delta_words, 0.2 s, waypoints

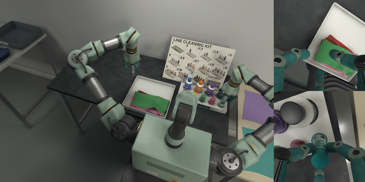R 545 855 658, 4 100 3, 38 1 -92, 24, tips 0 -19 146, 18 11 146, -18 10 146. L -27 720 779, 0 100 7, 78 -4 63, 42, tips 0 29 147, 25 -14 146, -25 -14 147. Base. Camera 946, 0 76 65, 100 0 0

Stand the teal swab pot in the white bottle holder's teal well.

R left 1 down 7 tipaway 0 close 15t500512494i484491492m517490491 L right 0i500500500m500500500 B500500500
